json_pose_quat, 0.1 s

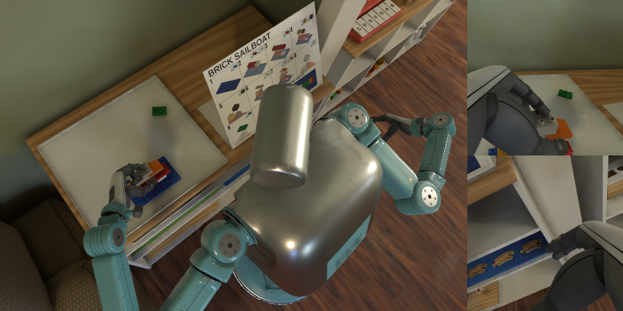R 78 -421 738, 26 79 -55, 76 -52 -40, 96, tips 15 -12 123, 21 106 124, 4 106 125. L 428 267 927, -4 -77 -64, -100 8 -3, 23, tips 15 -21 124, 14 -74 126, 6 -44 74. Base. Camera 99 328 1823, 22 -29 -93, -69 -72 6
{"right": {"position": [0.078, -0.421, 0.738], "rotation": [0.365, -0.817, -0.327, -0.303], "gripper": 0.096, "thumb": [0.015, -0.012, 0.123], "index": [0.021, 0.106, 0.124], "middle": [0.004, 0.106, 0.125]}, "left": {"position": [0.428, 0.267, 0.927], "rotation": [0.304, 0.610, -0.668, 0.299], "gripper": 0.023, "thumb": [0.015, -0.021, 0.124], "index": [0.014, -0.074, 0.126], "middle": [0.006, -0.044, 0.074]}, "base": [0.000, 0.000, 0.000]}

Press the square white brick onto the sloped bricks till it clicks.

{"left": {"position": [0.439, 0.260, 0.943], "rotation": [0.314, 0.597, -0.680, 0.288], "index": [0.013, -0.073, 0.126]}}
